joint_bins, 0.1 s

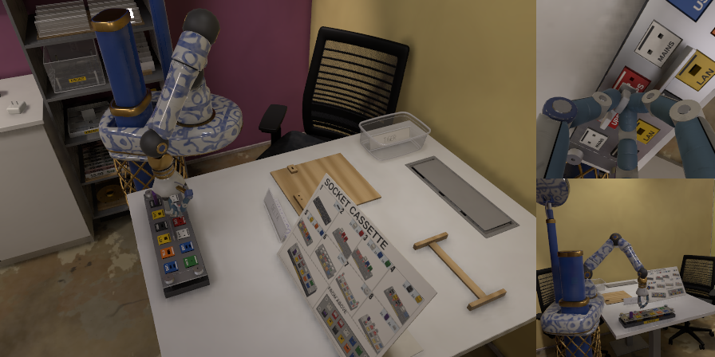R joints 53 43 -42 116 49 43 25, 100 -401 99, 7 4 -100, -88 -46 -8, 4, tips 0 -13 146, 7 6 144, -5 6 145. Torso joints 526. Base. Camera 489 -1253 962, -10 76 -64, 99 11 -2

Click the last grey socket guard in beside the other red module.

129 129 129 128 130 127 127 0 128 128 128 128 128 128 128 128 128 128 128 128 128
